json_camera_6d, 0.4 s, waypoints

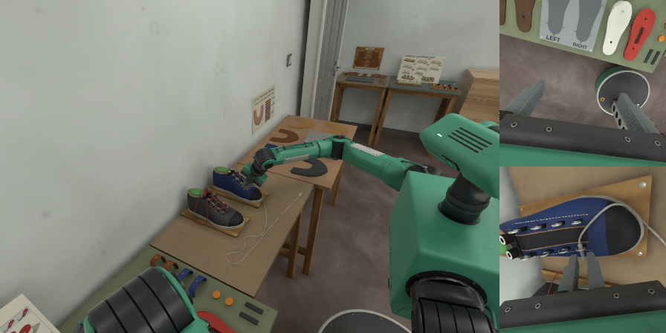R -17 93 1196, -39 61 69, 80 60 -8, 13. L -93 315 344, 2 84 54, 40 -50 76, 110. Base. Camera 817, -2 -84 -54
{"right": {"position": [-0.017, 0.093, 1.196], "rotation": [0.465, -0.516, 0.720, 0.795, 0.601, -0.083], "gripper": 0.013}, "left": {"position": [-0.093, 0.315, 0.344], "rotation": [-0.914, -0.203, 0.351, 0.405, -0.504, 0.763], "gripper": 0.110}, "base": [0.000, 0.000, 0.000]}

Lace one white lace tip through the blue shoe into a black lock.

{"right": {"position": [-0.023, 0.102, 1.205], "rotation": [0.473, -0.559, 0.682, 0.803, 0.592, -0.072], "gripper": 0.013}, "left": {"position": [-0.094, 0.316, 0.344], "rotation": [-0.914, -0.204, 0.350, 0.405, -0.504, 0.763], "gripper": 0.110}, "base": [0.000, 0.000, 0.000]}
